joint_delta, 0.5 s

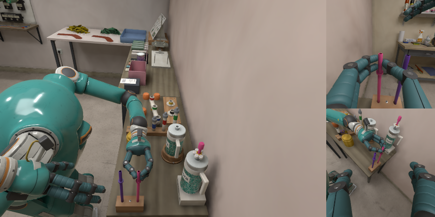R joints -28 59 122 142 -46 92 -97, 202 -361 305, 70 26 -67, 53 -81 25, 126, tips 0 -75 146, 12 74 147, -12 74 147. L joints 90 20 -62 101 -92 17 -110, 352 -301 198, -16 -99 -5, -99 16 0, 5, tips 0 10 145, 12 -12 146, -12 -12 147. Torso joints 402. Base. Camera 293 -660 718, 26 78 -57, 96 -25 9

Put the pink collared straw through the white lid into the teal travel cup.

L555515535519460526606495t500491496i500507497m500508497 B500500500
